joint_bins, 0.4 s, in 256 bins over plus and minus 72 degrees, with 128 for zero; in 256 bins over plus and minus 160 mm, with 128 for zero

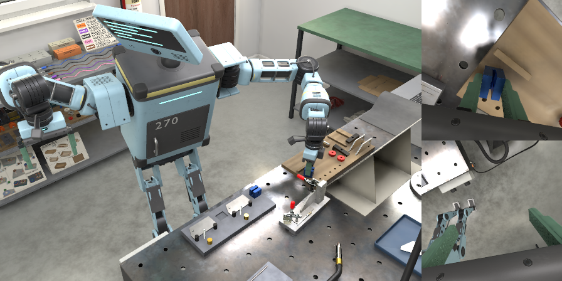R joints 25 122 12 98 126 -103 14, 337 -482 426, 0 0 -100, 0 -100 0, 110. L joints 94 76 -93 110 81 -76 -109, 404 422 46, 0 0 -100, -59 81 0, 30. Torso joints 471. Base. Camera 1329 -505 1125, -71 37 -59, 48 88 -2

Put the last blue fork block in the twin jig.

128 128 128 128 128 128 128 255 133 129 133 132 132 119 132 1 128 128 128 128
